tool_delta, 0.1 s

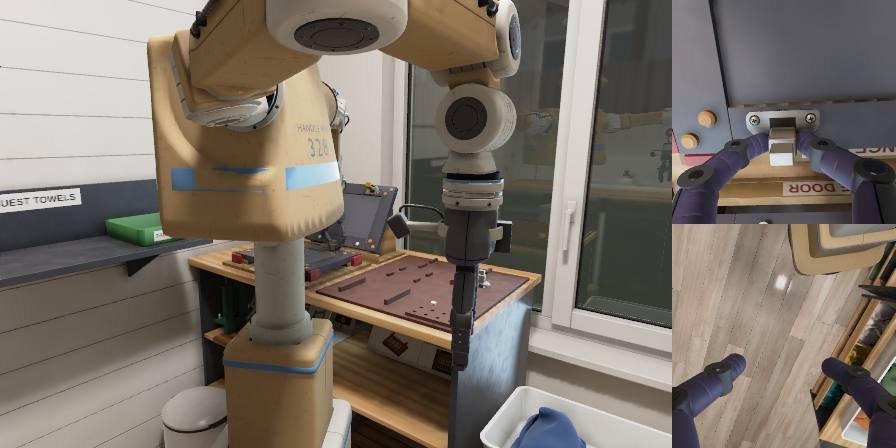R 140 218 455, 0 100 0, 35 0 94, 61, tips 0 -39 146, 0 38 147. L -8 382 1555, 1 100 -3, -75 3 66, 17, tips 0 16 146, 0 -17 146. Base. Camera 1310, 0 19 98, 100 0 0

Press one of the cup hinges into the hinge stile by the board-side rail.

R500500500500500500499i500500500 L500500499500500500507t500504500i500495500 B500500500
